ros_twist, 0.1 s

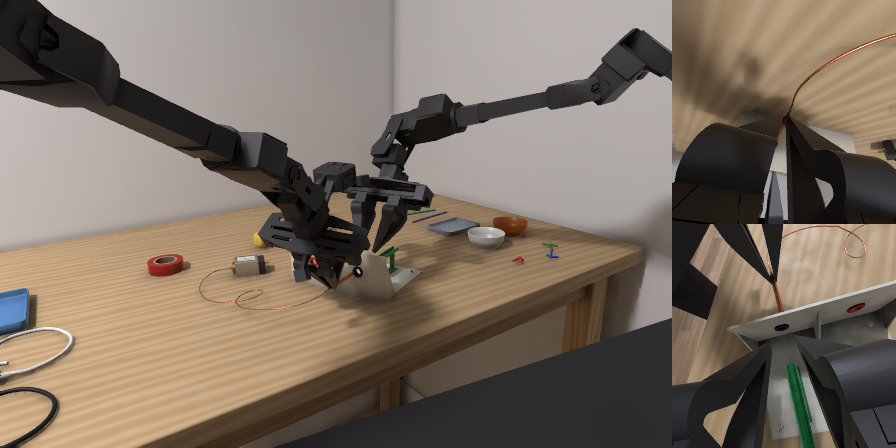R 492 -106 873, -32 48 -82, 84 53 -1, 24. L 439 -20 850, 32 -43 -84, 82 57 2, 4. Camera -150 219 1126, 88 -37 -29, -40 -92 -3

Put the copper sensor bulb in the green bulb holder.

right_twist: {linear: {x: 0.000, y: 0.000, z: 0.000}, angular: {x: 0.00, y: 0.00, z: 0.00}}
right_gripper: {position: 0.024}
left_twist: {linear: {x: 0.000, y: -0.011, z: 0.003}, angular: {x: 0.00, y: 0.00, z: 0.00}}
left_gripper: {position: 0.000}
